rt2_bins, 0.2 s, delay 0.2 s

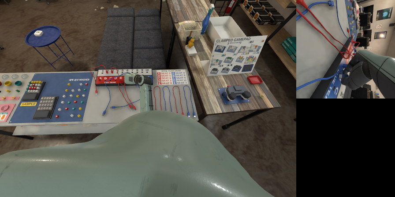R 654 277 63, 70 10 -71, -16 99 -3, 1, tips 16 42 148, 22 69 150, 9 54 76, -13 52 68. Base. Camera 91 14 861, 46 11 -88, 23 -97 0

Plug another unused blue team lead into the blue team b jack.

0 129 126 128 128 129 134 255 128 128 128 128 128 128 128 129 127 128 128 128 128 128 128
